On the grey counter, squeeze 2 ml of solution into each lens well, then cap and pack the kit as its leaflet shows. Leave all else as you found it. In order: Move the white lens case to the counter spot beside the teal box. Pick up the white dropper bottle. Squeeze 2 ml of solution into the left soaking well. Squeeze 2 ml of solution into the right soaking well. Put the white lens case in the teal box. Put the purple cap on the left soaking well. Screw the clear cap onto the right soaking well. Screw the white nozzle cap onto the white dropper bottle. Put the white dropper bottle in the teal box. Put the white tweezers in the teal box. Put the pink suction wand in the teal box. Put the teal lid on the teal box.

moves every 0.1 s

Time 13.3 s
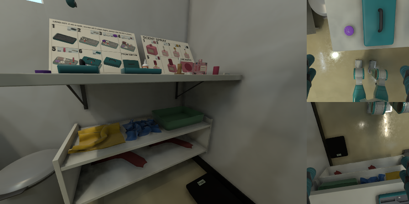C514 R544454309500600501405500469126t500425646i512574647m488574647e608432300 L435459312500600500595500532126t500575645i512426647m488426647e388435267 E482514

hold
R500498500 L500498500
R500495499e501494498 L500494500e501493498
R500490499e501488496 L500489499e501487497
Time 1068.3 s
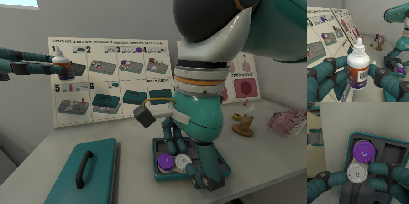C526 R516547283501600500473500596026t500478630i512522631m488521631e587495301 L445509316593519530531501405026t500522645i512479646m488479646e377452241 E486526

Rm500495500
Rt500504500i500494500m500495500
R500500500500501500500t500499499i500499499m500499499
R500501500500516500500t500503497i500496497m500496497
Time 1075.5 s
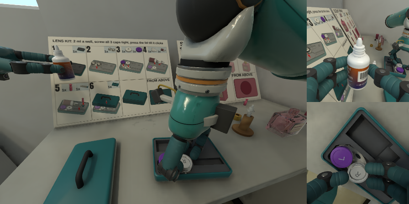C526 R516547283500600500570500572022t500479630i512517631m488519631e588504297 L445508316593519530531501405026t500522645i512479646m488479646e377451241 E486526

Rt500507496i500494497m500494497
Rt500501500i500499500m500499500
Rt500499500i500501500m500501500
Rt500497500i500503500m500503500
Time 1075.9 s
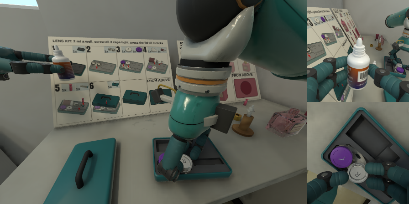C526 R516547283500600500570500572022t500479630i512518631m488519631e588504297 L445508316593519530531501405026t500522645i512479646m488479646e377451241 E486526

Rt500496500i500504500m500504500
Rt500497500i500505500
Rt500499500
Ri500502499
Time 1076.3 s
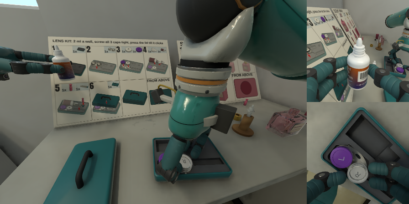C526 R516547283500600500570500572030t500476630i512522631m488522631e588504297 L445508316593519530531501405026t500522645i512479646m488479646e377451241 E486526

R500501500500492500500i500500499m500500499
R500502500500475500500t500501499e501481509
R500503500500461500500t500501500
R500501501500456500500t500501500
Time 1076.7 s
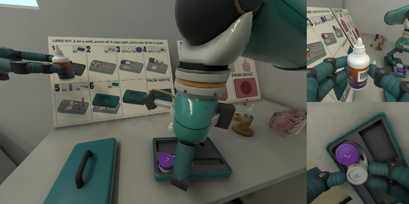C526 R516548283500600500536500593029t500476629i512522631m488522630e588499299 L445508316593519530531501405026t500522645i512479646m488479646e377451241 E486526

R500501500499456500500
R500500500500455500500e500486506
R499500500500463500500
R499500500500481500500
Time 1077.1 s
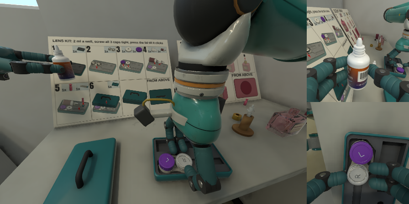C526 R516548283501600500480500598028t500477630i512522631m488522630e588494301 L445508316593519530531501405026t500522645i512479646m488479646e377451241 E486526

R500500500
hold
R500500500500500500500
Rt500505500i500495500m500495500
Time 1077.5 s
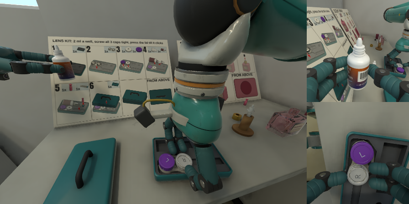C526 R516548283500600500479500598028t500477630i512522630m488522630e587494302 L445508316593519530531501405026t500522645i512479646m488479646e377451241 E486526

hold
Ri500495500
Rt500498500i500495500m500501500
R500502500t500501498i500498499m500497499
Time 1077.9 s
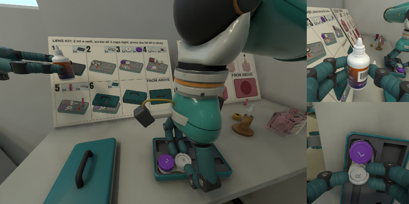C526 R516547283500600500479500598023t500479630i512519631m488520631e587494302 L445508316593519530531501405026t500522645i512479646m488479646e377451241 E486526

Rt500506496i500495497m500494497
R500502500t500509496i500495497m500493497
R500502500t500509496i500494497m500493497
R500503500i500493497m500492497
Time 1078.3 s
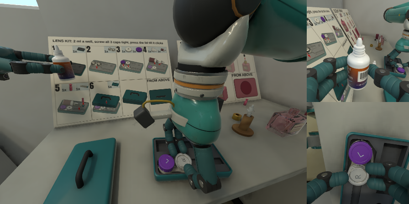C526 R516548283500600500479500598023t500479629i512518630m488520630e587494302 L445508316593519530531501405026t500522645i512479646m488479646e377451241 E486526

Rt500510495i500492496m500491496
Rt500511495
hold
R501503500500501500500
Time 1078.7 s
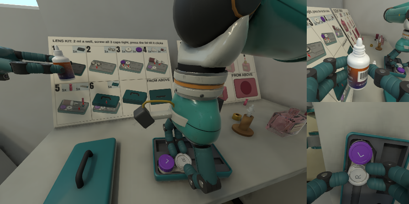C526 R516548283500600500479500598023t500479629i512518630m488520630e587494302 L445509316593519530531501405026t500522645i512479646m488479646e377451241 E486526

R501503500500507500500
R501503500500512500500
R500503500499515500500
R500503500500516500500
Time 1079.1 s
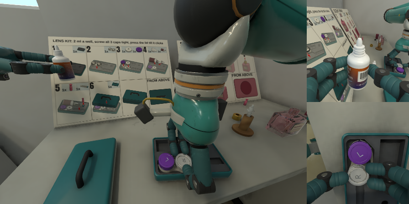C526 R516548283500600500496500600023t500479629i512518630m488520630e588495301 L445509316593519530531501405026t500522645i512479646m488479646e377451241 E486526

R501503501500516500500
R501503501500515500500
R501503501500512500500
R501503501500508500500
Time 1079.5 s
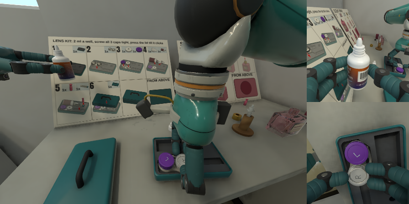C526 R516548282500600500514500599023t500479629i512518630m488520630e588497300 L445508316593519530531501405026t500522645i512479646m488479646e377451241 E486526

R500500500500498500500
hold
hold
hold
